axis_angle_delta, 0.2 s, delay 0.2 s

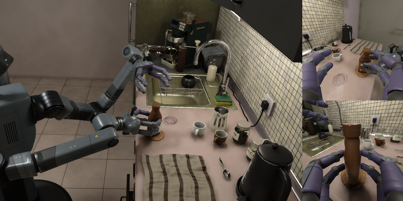R 406 604 82, 3 96 -26, 100 -3 0, 41, tips 22 -30 176, 22 30 176, -22 31 176, -22 -30 176. L 296 688 209, 97 -3 -26, -4 -100 0, 119, tips 22 69 176, 22 -69 176, -22 -69 176, -22 69 176. Camera 1255 -72 853, -68 52 -52, 58 82 7

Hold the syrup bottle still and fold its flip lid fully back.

right position: 0.0 0.0 0.0; gripper: 2.2; thumb: 0.0 2.3 -0.9; index: 0.0 -3.3 -1.3; middle: 0.0 -3.3 -1.3; ring: 0.0 3.3 -1.3
left position: 2.4 -0.2 -1.3; rotation: -0.04 0.07 1.00 0.5; gripper: 12.0; thumb: 0.0 0.0 0.0; index: 0.0 -0.1 0.0; middle: 0.0 0.0 0.0; ring: 0.0 0.1 0.0
